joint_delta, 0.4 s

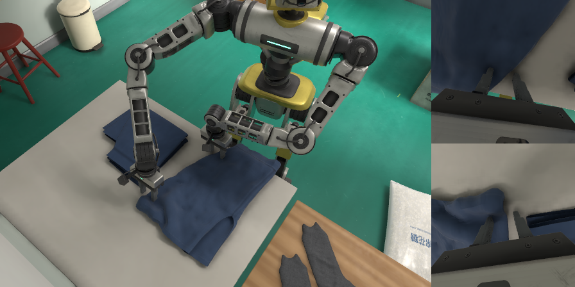R joints 76 36 -111 68 -98 48 51, 551 -252 16, 22 3 -98, -20 -98 -7, 43. L joints 47 -8 -90 82 -134 93 78, 285 -110 14, 2 7 -100, -20 -98 -7, 42. Torso joints 464. Base. Camera 904 156 1052, -52 -23 -82, -43 90 2

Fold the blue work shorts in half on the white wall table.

R497496500494500499499500 L499500498496499496498499
